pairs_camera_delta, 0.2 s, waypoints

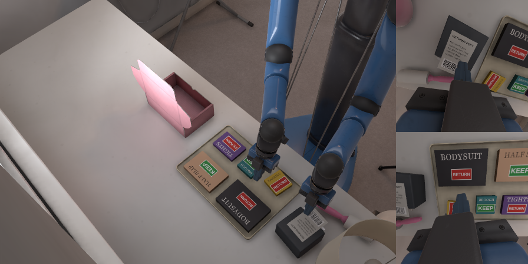R 206 151 1458, -9 70 71, -77 -50 39, 0. L 360 254 1379, -9 70 71, -76 -51 40, 0. Base. Camera 1455, -8 -54 -84

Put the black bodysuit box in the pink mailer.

R: position x=-3 y=+1 z=+1 rotation rx=+0.0 ry=+0.2 rz=-0.1 grip=+1 | L: position x=-3 y=+1 z=+1 rotation rx=+0.0 ry=+0.2 rz=-0.1 | base forward=+20 left=-3 turn_left=-2.9
